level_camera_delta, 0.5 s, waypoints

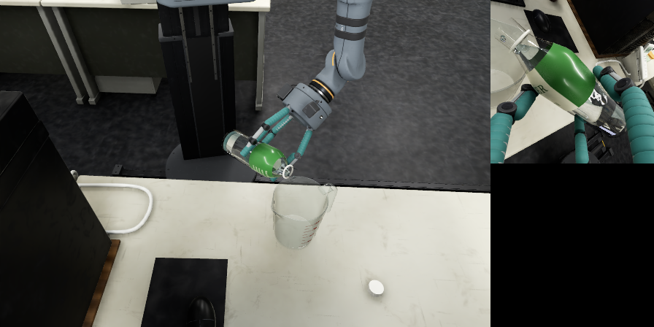R 28 582 530, -67 57 -48, -55 -81 -20, 89. Camera 737, 0 74 67, 100 0 0

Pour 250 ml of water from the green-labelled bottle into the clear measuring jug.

R500493502508500508496
